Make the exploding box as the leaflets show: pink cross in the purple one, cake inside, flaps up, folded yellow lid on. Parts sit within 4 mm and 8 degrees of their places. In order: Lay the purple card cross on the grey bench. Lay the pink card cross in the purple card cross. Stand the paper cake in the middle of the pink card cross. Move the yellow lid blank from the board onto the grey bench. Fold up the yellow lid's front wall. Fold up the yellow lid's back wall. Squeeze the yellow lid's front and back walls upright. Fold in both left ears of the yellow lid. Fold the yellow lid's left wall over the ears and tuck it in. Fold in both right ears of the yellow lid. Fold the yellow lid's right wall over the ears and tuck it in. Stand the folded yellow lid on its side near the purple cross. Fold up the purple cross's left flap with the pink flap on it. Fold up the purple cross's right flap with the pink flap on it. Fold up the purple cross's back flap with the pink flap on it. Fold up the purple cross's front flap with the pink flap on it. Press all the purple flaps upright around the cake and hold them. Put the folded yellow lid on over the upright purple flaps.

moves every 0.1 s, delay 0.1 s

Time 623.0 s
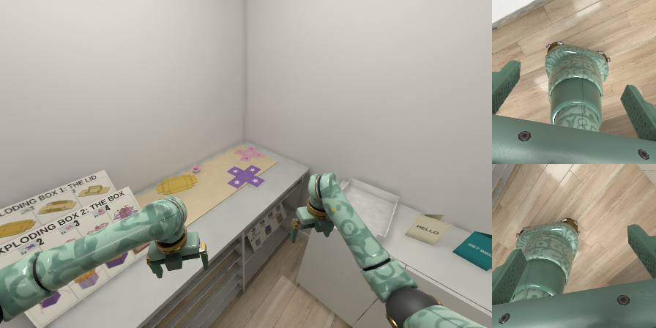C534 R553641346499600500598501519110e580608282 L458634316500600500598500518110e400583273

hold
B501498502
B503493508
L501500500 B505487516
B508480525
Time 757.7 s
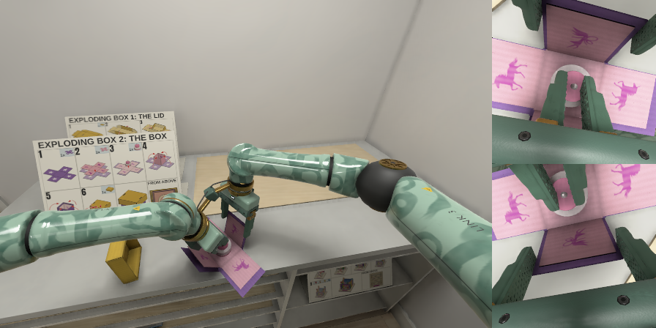C534 R490617338484598484429500570086e563558314 L485622332536586536571500430016e402559280

R482497481489500510500
R484500484490500509500
R485503486492500508500
R490502490495500506500
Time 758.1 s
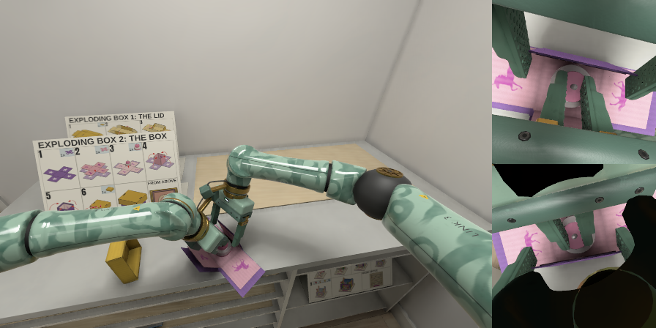C534 R483617330472591471428500570087e562563313 L484622332535586536571500430016e402559280

R495500495
L501507500
R499500499
hold
R499503499500500500520
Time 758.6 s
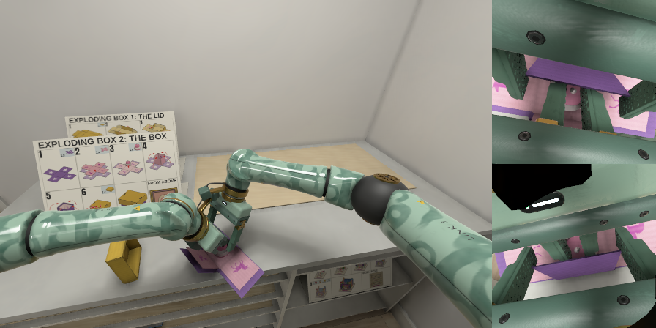C534 R481617329469589468428500570086e562564312 L485622332535586536571500429016e402559281

hold
hold
hold
L500506500
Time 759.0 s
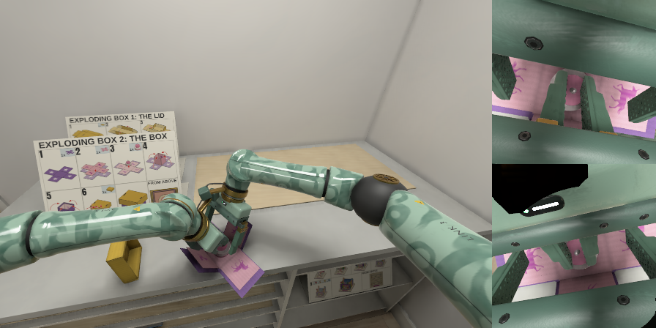C534 R481618328468589468428500570106e562564312 L485622332536586536571500429016e402559281

R504491504 L498493498
R510476509e507482504 L495474495
R509476508 L496470495
R504490503500500500500
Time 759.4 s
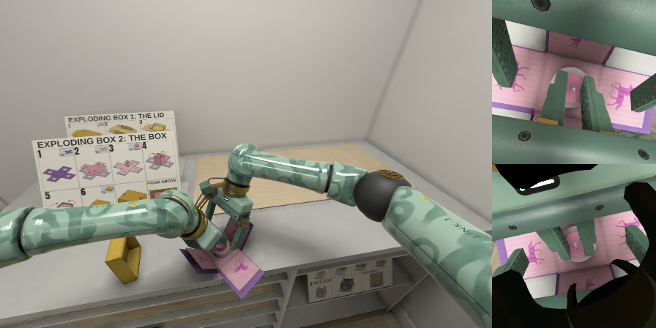C534 R483611330468589468429500570106e565558313 L483615331536586536571500430016e400554279

R501499501 L500498499
hold
hold
hold
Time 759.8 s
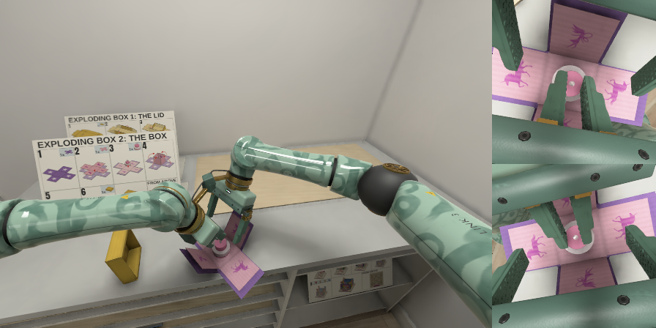C534 R484610331468589467429500570106e565558313 L483614330535587535571500430016e400553279

hold
R501501500 L501499500
hold
hold
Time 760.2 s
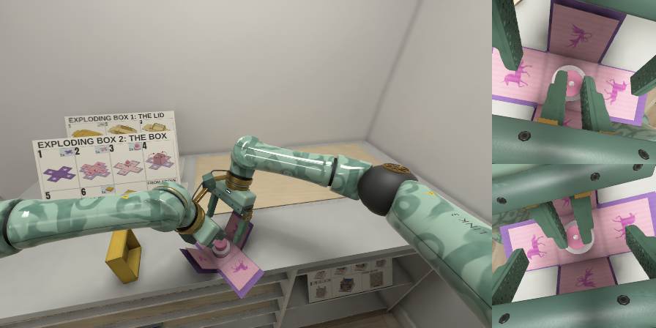C534 R484610331468589468429500570106e565559313 L484614331535587535571500430016e400553280

hold
R500497498502514496460 L493497507501510506540
R501495497503530493460 L485494515502522514540
R503496494504540493460 L480492520503534520540
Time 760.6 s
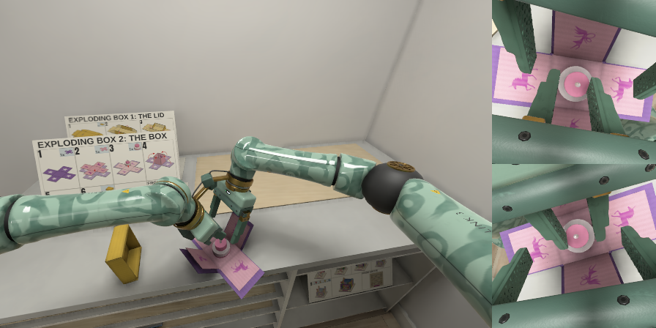C534 R484609331467592478446501584067e569556313 L480613334532590531558507419056e401551281

R503502491504545495460 L477491525502545524540
R501505494504547498460 L476496525500550524535
R500508497503548502488 L476502525498551522500
R498509500503548506500 L479512521495553519500
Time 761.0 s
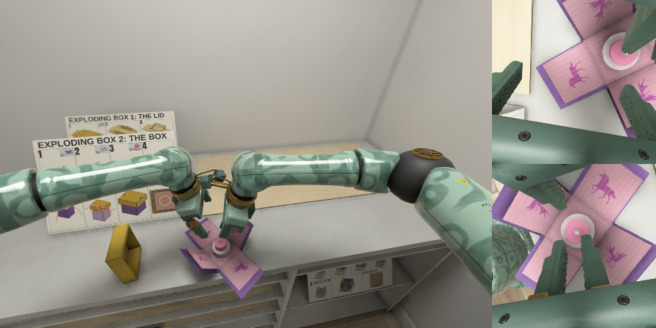C534 R485612328465593508515497599016e575550313 L470611345515598514485516403106e411548286

R497508502503546509500 L484520517494551516500
R496507502503538510500 L490522510495538512500
R497504502502528510500 L496520503496523507500
R499502501501515506500 L499511500499511504500
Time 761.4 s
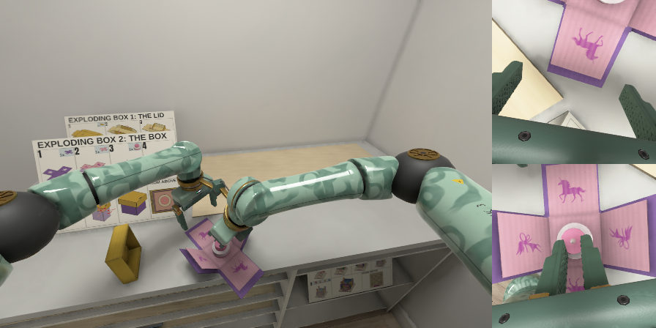C534 R483615329464587533567499574016e574552313 L465620350501600500431501427106e425555290

R500500500501505502500 L500504499
hold
hold
hold
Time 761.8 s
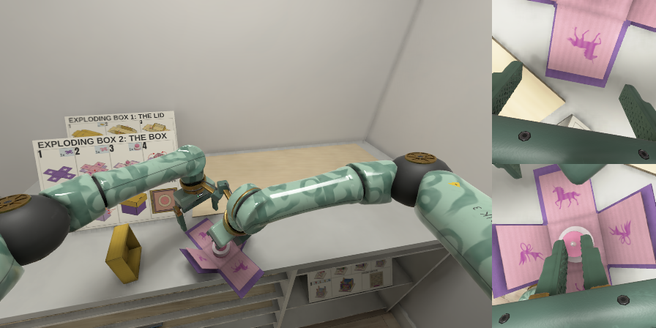C534 R483615329464586535570500571016e574553313 L465621350500600500429500429106e425555290

hold
R497512501 L498517497500500500488
R495523502 L496532495
R495522503499500499500 L497530496
R497514502 L499519498
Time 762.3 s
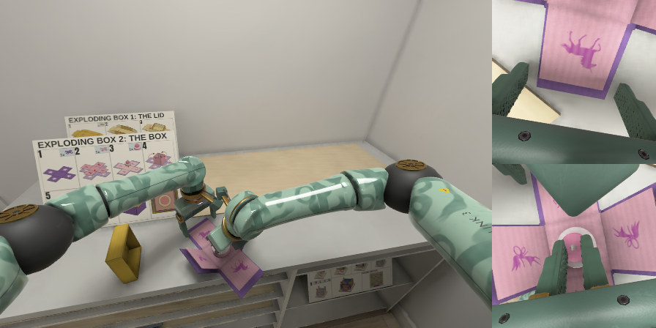C534 R482621330464587535570500571016e573556312 L464630349500600500429500429094e425560289

R499508500 L500509499500500500500
R500507499500500500500
L500502500499500500488
hold
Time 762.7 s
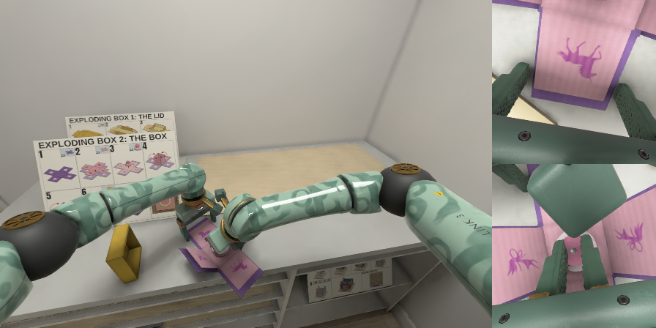C534 R481623331464586536570500571016e571558313 L464633349500600500429500429091e426563289

hold
hold
L500499500502500502494
L500494500506500506500e495489501
L501487499506500507500
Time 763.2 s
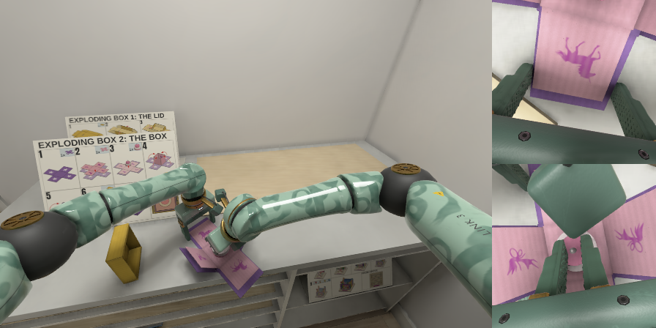C534 R481622331464586536570500571016e571558313 L464633349499600502429500429086e425562289

L503483497
L505482495498500498500
L508480493494500493500
L511480490491500491500
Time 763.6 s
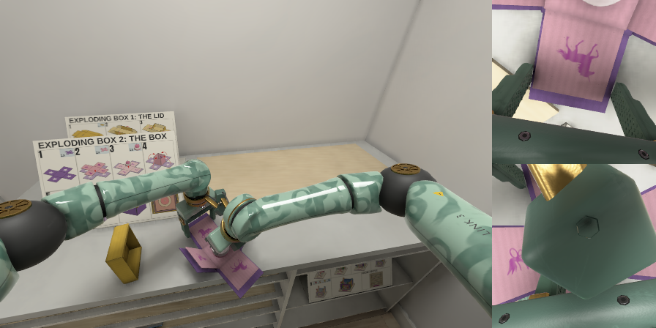C534 R481623331464586535570500572016e571558313 L465625347495600505430500429086e423556290

L513482488491501491500
L514485487492501491500
L514488486492500491500
L509494491
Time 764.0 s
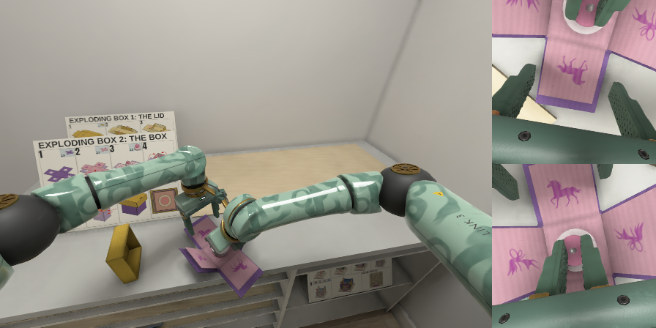C534 R481623331464586535570500572016e571558313 L470619342507600493429500429080e422555290

L503499498498500499500
L500500500499500500503
hold
hold
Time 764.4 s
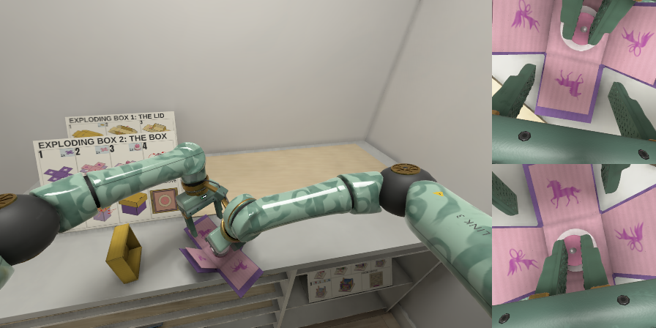C534 R481623331464586535570500572016e571558313 L473617340511599488429500429083e422555290

R500500500500500500500
hold
hold
hold
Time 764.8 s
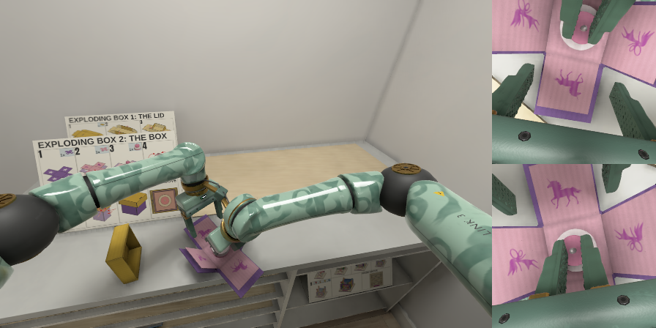C534 R481622331464586536570500572016e572558312 L473617340511599488429500429083e422555289

hold
L500500500500500500523
hold
hold
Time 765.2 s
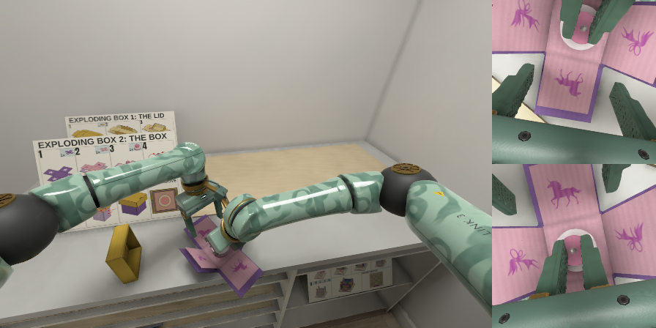C534 R481622331464586536570500572016e572558313 L473617340511599488429500429103e422555289

hold
L500501500500500500490
L493512506503500503500
R499501499499500499500 L484526514506500506500
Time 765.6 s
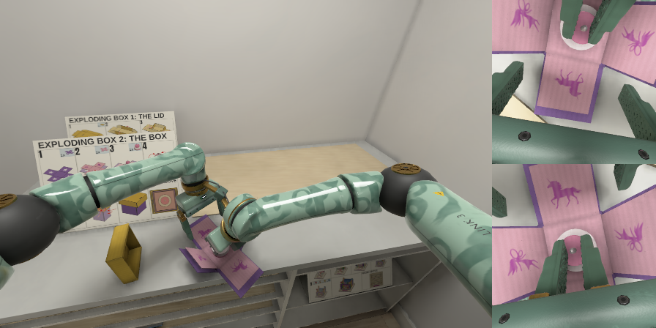C534 R481622331464586536570500572016e571558313 L472619341510599490429500429096e422556290

R499504500 L479533518507499507500
R499507500 L479534519507499507500
R499507500 L486526513506500505500
L494515506503500502500
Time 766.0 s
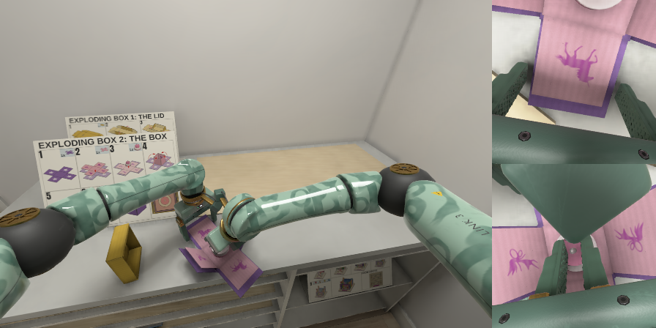C534 R480623331464587535570500572016e571558313 L464633349500600499430500429096e425563289

R499507500 L498506502
L498505501500499500486
hold
hold
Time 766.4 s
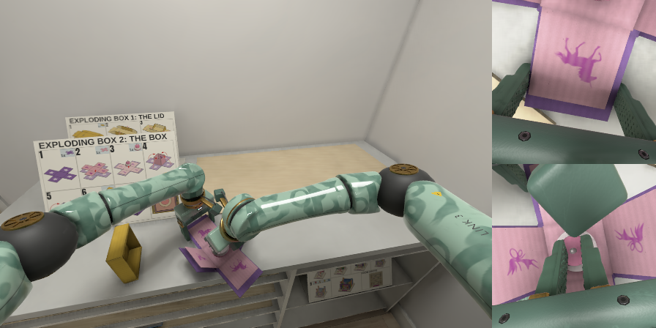C534 R480623332464586535570499572016e571559313 L463633349501600500430500429086e425563289

hold
L499504500500500501494
L499500500503500504500
L500494500507500507500
L501487499506500506500
L503483497
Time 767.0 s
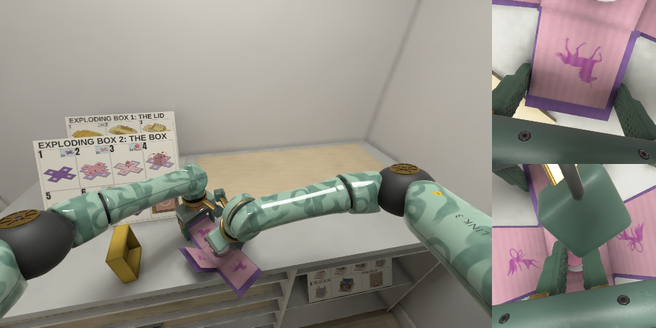C534 R480623331464587535570500572016e571558313 L464631349493599508430501428086e423560289

L505480495496500496500
L508477493491500492500
L511477490490499491500e500488502
L514478488491500491504
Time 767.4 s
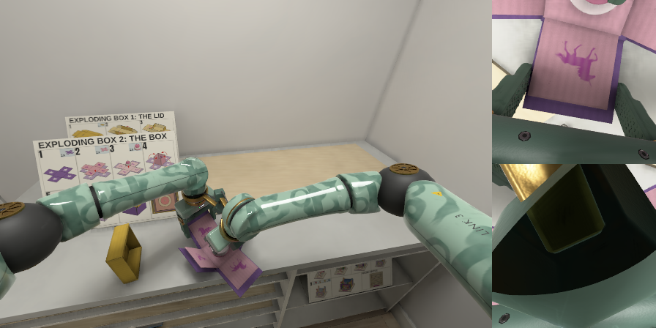C534 R480622331464586535570500572016e571558313 L466625346498600503430500429086e422558289

L516478486491500490500
L517481484490500489500
L518490483489501489500
L519491482489501489504
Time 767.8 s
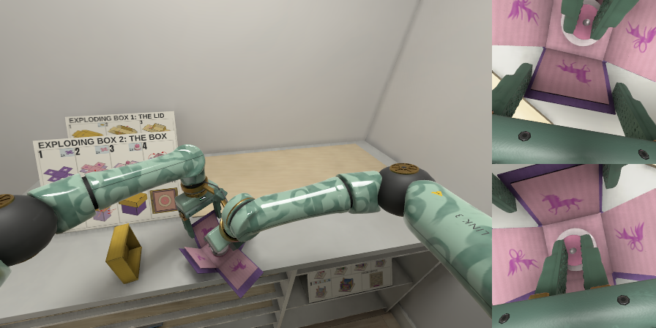C534 R480622331464586535570500572016e571558313 L472617340510599490430500428086e421555289

L519494481489500489500
L517499482490500489500
L516502484491501491500
L514504487493501493500
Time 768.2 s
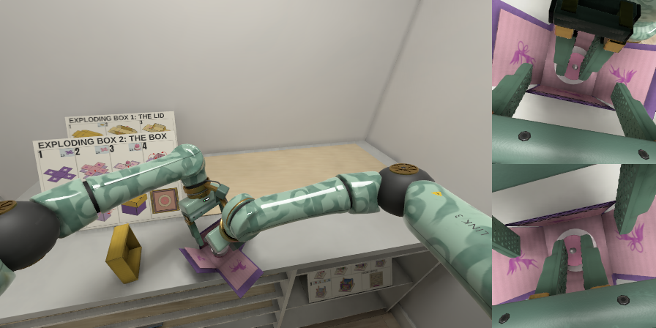C534 R480623331464587535570500572016e571558313 L481616331528592474430500428086e422559289

L509504491495501495500
hold
hold
R499507499
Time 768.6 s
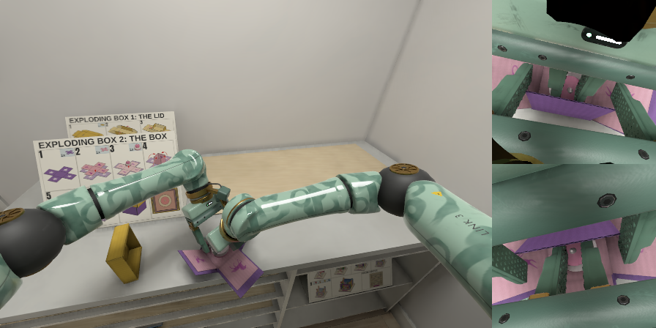C534 R480623331464587535570500572016e571558313 L484617329533589468430500428086e422561289

hold
L501504499500501500520
hold
hold
R499507499
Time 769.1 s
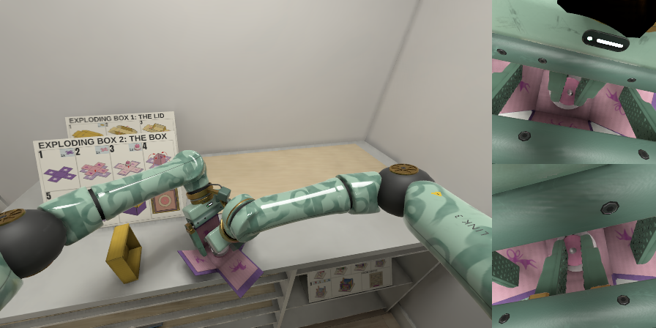C534 R480623331464586536570500572016e571559313 L484618328533589468430500429106e422561289

R499506499 L499502501
R501491496 L495490505
R504473493 L490476510
R504472495 L491478507
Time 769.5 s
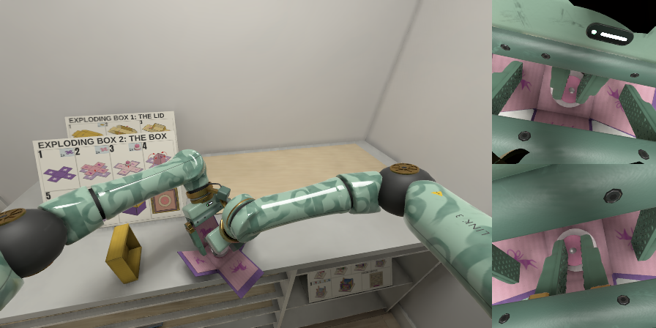C534 R481619330464587535570500572016e572555313 L483614329533589468430500429106e422558289

R503488497 L497490501
hold
R500499501
L500500500
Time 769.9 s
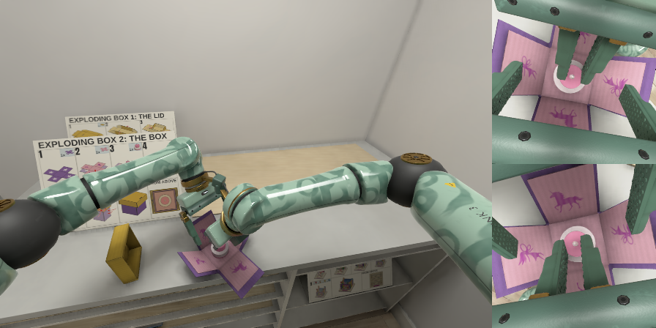C534 R482614329465587535570500572016e573553313 L481610331532589468430500429106e422557289

R500499499
R505498494498500498540 L499501501500500500460
R518493482492500493540 L498502504499500499460
R530492470486500486540 L499505503498500498460
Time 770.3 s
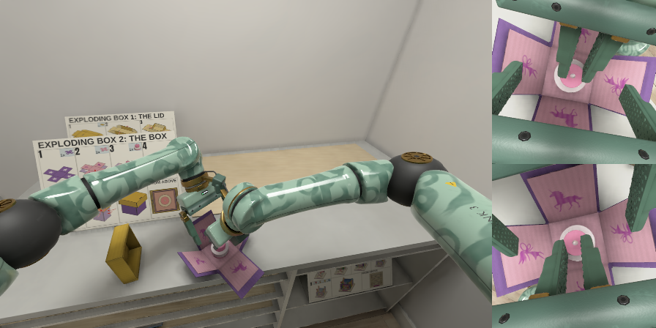C534 R484614327467589532570500572040e574550313 L481610332533589468430500429078e423557289

R539499461481500480540 L504511498497500497460
R537511462479500479540 L505513495498500498462
R523523476483500483513 L503508497
R510526489489500488500
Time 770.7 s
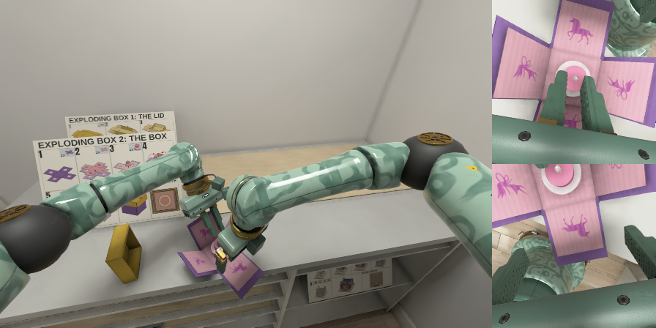C534 R499616313492599507570500572106e572544314 L482615331535587465430500429016e425560289

R503515495
R501503498
R501500499
hold
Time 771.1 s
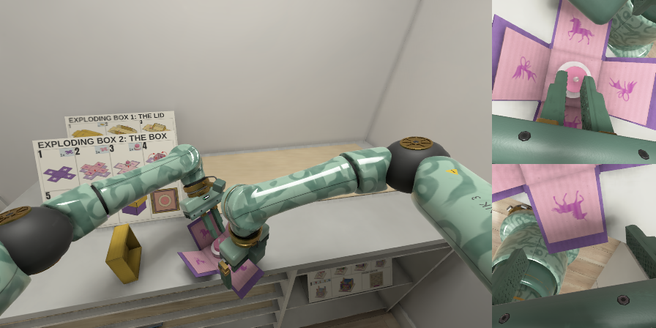C534 R500621311500600500570500572106e570546314 L482615331535587465430500429016e425560289

hold
hold
R500500500 L500500500
hold
hold
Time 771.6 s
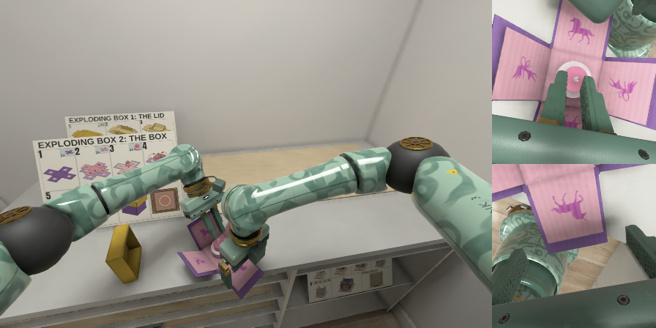C534 R500621311500600500570500572106e570546314 L482615331535587465430500429016e425560289

R501517498499500500488 L501510495e498503499
R502533496 L502520491500500499500
R501530497 L502520493
R500519499 L502514497500500500500
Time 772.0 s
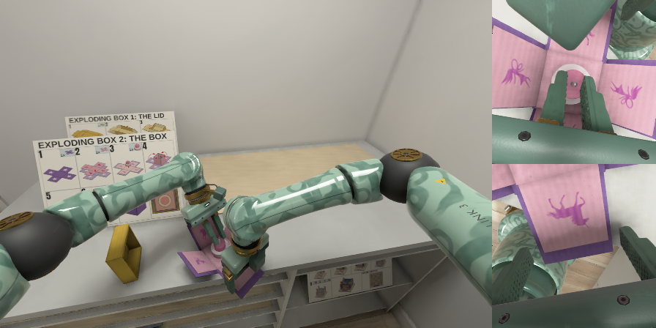C534 R501631310500600499570501571094e569551314 L483621329536586465430500429016e424563288

R500509500 L502507498
hold
R501502500
hold
